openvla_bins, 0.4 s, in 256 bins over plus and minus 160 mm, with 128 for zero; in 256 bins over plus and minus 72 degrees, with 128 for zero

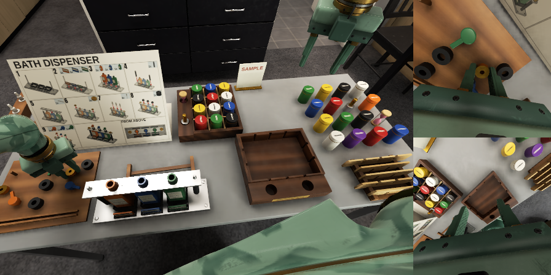R 265 -174 456, -1 56 83, 92 33 -21, 59. L -423 106 600, 0 56 83, 79 -50 34, 26. Base. Head -22 55. Camera 586, 0 -57 -82

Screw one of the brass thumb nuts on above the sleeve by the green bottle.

128 128 128 128 128 128 137 182 108 85 127 136 139 36 128 128 128 128 128
